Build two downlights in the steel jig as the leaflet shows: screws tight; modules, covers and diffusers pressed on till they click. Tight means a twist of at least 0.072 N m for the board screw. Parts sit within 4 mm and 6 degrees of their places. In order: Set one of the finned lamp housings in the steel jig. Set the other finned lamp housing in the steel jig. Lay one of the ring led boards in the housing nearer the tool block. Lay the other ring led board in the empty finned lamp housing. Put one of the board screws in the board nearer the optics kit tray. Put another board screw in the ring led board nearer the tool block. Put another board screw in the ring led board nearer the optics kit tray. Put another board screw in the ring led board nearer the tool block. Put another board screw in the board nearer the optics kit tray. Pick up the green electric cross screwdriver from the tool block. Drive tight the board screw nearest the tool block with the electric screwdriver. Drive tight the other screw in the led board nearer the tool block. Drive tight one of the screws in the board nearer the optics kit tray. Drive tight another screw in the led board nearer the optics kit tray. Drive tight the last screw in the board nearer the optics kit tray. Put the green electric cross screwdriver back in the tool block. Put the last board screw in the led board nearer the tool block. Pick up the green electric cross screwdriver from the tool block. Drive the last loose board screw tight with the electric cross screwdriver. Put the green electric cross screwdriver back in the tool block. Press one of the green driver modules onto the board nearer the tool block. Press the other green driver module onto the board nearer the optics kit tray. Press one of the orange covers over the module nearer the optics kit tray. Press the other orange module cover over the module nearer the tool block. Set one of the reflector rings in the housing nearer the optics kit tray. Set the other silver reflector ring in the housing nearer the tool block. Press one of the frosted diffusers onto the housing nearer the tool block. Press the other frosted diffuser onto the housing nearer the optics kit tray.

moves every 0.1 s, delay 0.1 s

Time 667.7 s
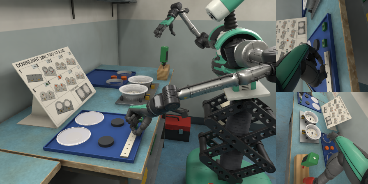C521 R548541610500600499428500431096t515463606i521629607m504631608r487631604l469624584e621550647 L493605417446582480535500406000t518465606i519445608m507456568r490459560l479460554e602533395

L500503500
L500502500500500501500
hold
L500499500500500500500
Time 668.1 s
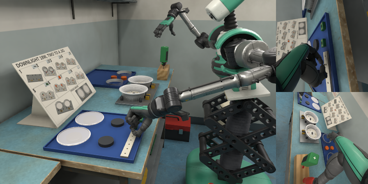C521 R548541610500600499428500431096t515463606i521629607m504631608r487631604l469624584e621550647 L492606417443580479534500406000t518465606i519445608m507456568r490459560l479460554e602534395

Lt499497498l500500501
hold
hold
L500500500
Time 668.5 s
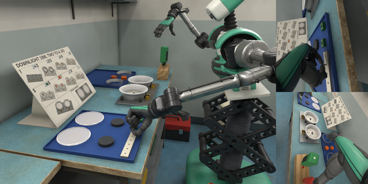C521 R548541610500600499428500431096t515463606i521629607m504631608r487631604l469624584e621550647 L492606417443580479534500406000t518464606i519445608m507456568r490459560l478460555e602534395

L499501500
L498502500
hold
hold
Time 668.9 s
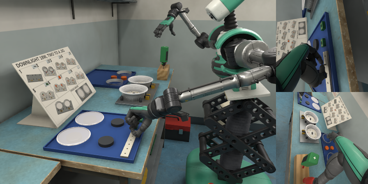C521 R548541610500600499428500431096t515463606i521629607m504631608r487631604l469624584e621550647 L492606417443580479534500406000t517464606i519445608m507456568r490459560l478460555e602534395

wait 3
L500500500
L499501500
hold
hold
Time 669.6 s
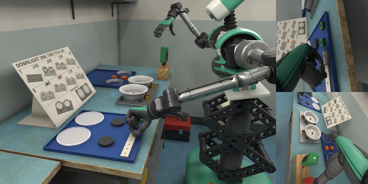C521 R548541610500600499428500431096t515463606i521629607m504631608r487631604l469624584e621550647 L492606417443580479534500406000t517464606i519445608m507456568r490459560l478460555e601534395

hold
L501500500
hold
L500501500
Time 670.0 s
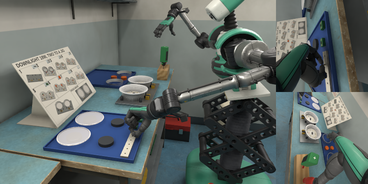C521 R548541610500600499428500431096t515463606i521629607m504631608r487631604l469624584e621550647 L492607417443580479534500406000t517464606i519445608m507456568r490459560l478460555e601534395

hold
hold
hold
Lt501498500
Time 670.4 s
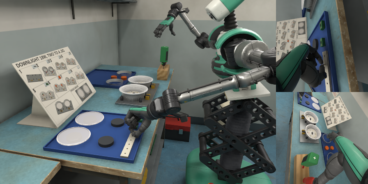C521 R548541610500600499428500431096t515463606i521629607m504631608r487631604l469624584e621550647 L491607417443580479534500406000t517464606i519445608m507456568r490459560l478460555e601535395

hold
hold
L501500500
hold
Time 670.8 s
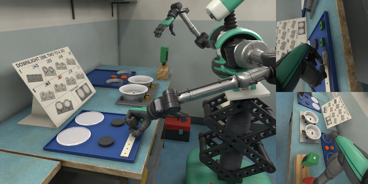C521 R548541610500600499428500431096t515463606i521629607m504631608r487631604l469624584e621550647 L492607417443580479534500406000t517464606i519445608m507456568r490459560l478460555e601535395

L501499500
L501500500
L501500500
hold
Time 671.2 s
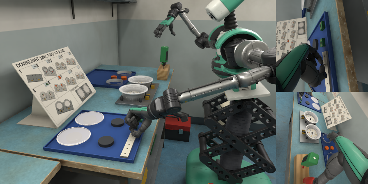C521 R548541610500600499428500431096t515463606i521629607m504631608r487631604l469624584e621550647 L492607417443580479534500406000t517464606i519445608m507456568r490459560l478460555e602534395

hold
hold
L500499500
hold
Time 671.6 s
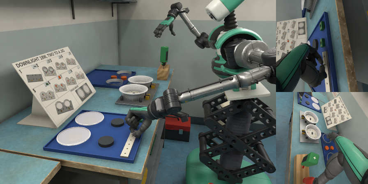C521 R548541610500600499428500431096t515463606i521629607m504631608r487631604l469624584e621550647 L492607417443580479534500406000t517464606i519445608m507456568r490459560l478460555e602534395

L500498500
hold
L500498499
hold
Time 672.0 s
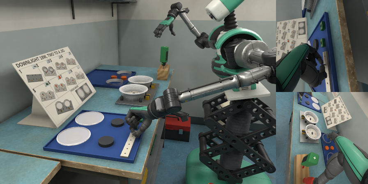C521 R548541610500600499428500431096t515463606i521629607m504631608r487631604l469624584e621550647 L492606417443580479534500406000t517464606i519445608m507456568r490459560l478460555e602534395

hold
hold
L500500501
hold
L500501501
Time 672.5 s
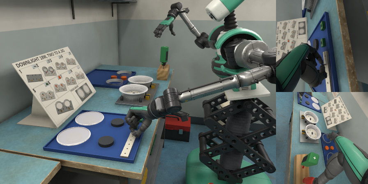C521 R548541610500600499428500431096t515463606i521629607m504631608r487631604l469624584e621550647 L492606417443580479534500406000t517464606i519445608m507456568r490459560l478460555e602534395

hold
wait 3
L500500500
L500501500
hold
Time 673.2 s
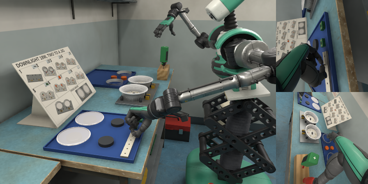C521 R548541610500600499428500431096t515463606i521629607m504631608r487631604l469624584e621550647 L492607417443580479534500406000t517464606i519445608m507456568r490459560l478460555e602534395

hold
hold
hold
hold
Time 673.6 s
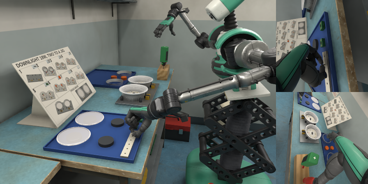C521 R548541610500600499428500431096t515463606i521629607m504631608r487631604l469624584e621550647 L492607417443580479534500406000t517464606i519445608m507456568r490459560l478460555e602534395

L500500500
hold
hold
hold
hold
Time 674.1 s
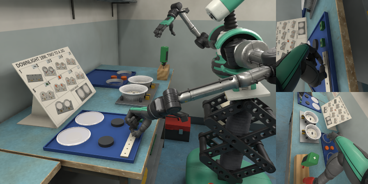C521 R548541610500600499428500431096t515463606i521629607m504631608r487631604l469624584e621550647 L492607417443580479534500406000t517464606i519445608m507456568r490459560l478460555e602534395

L499500500
hold
hold
hold
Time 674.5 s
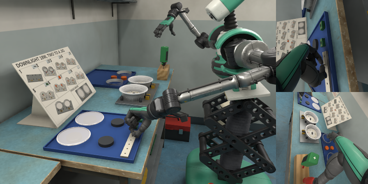C521 R548541610500600499428500431096t515463606i521629607m504631608r487631604l469624584e621550647 L492607417443580479534500406000t517464606i519445608m507456568r490459560l478460555e601534395

hold
hold
L500501500
hold
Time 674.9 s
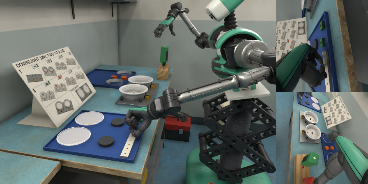C521 R548541610500600499428500431096t515463606i521629607m504631608r487631604l469624584e621550647 L492607417443580479534500406000t517464606i519445608m507456568r490459560l478460555e601534395

hold
hold
L501500500
hold
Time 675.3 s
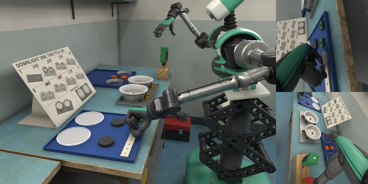C521 R548541610500600499428500431096t515463606i521629607m504631608r487631604l469624584e621550647 L492607418443580479534500406000t517464606i519445608m507456568r490459560l478460555e601535395

L501500500
L501500500
hold
hold
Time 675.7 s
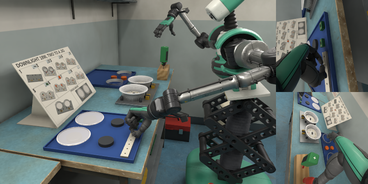C521 R548541610500600499428500431096t515463606i521629607m504631608r487631604l469624584e621550647 L492607418443580479534500406000t517464606i519445608m507456568r490459560l478460555e601534395

hold
Lt501498498i500503499
L500499500
L500498500
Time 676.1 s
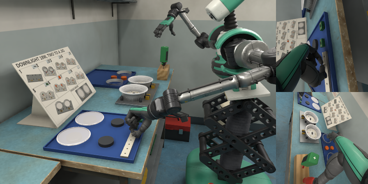C521 R548541610500600499428500431096t515463606i521629607m504631608r487631604l469624584e621550647 L492607418443580479534500406000t517464606i519445608m507456568r490459560l478460555e601534395

hold
L500498499
hold
hold
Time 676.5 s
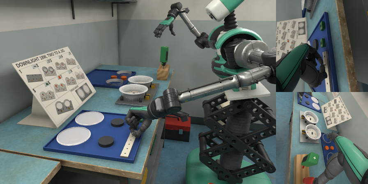C521 R548541610500600499428500431096t515463606i521629607m504631608r487631604l469624584e621550647 L492607418443580479534500406000t518464606i519445608m507456568r490459560l478460555e602534395

hold
L500500501
hold
L500501501
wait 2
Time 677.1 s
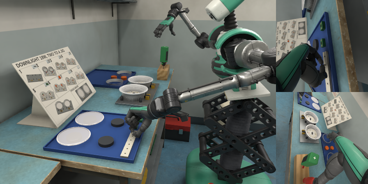C521 R548541610500600499428500431096t515463606i521629607m504631608r487631604l469624584e621550647 L492607418443580479534500406000t518464606i519445608m507456568r490459560l478460555e602534395

L500499500
hold
hold
L501500500
L501501500
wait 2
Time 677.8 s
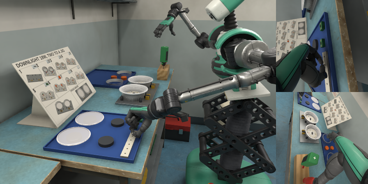C521 R548541610500600499428500431096t515463606i521629607m504631608r487631604l469624584e621550647 L492607418443580479534500406000t518464606i519445608m507456568r490459560l478460555e602534395

hold
L500499500
L500498500
L499498500501500497500
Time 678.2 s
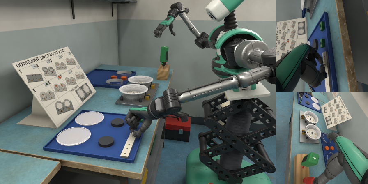C521 R548541610500600499428500431096t515463606i521629607m504631608r487631604l469624584e621550647 L492607418443580479534500406000t518464606i519445608m507456568r490459560l478460555e602534395

L499498499502500493500
L498499499503500492500
L498500498503500492500
L498500499502500493500
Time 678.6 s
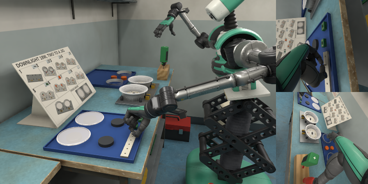C521 R548541610500600499428500431096t515463606i521629607m504631608r487631604l469624584e621550647 L492607418451585482534500406000t518464606i519445608m507456568r490459560l478460555e599534395

L499500499501500495500
L500500500
Lt500498500
hold
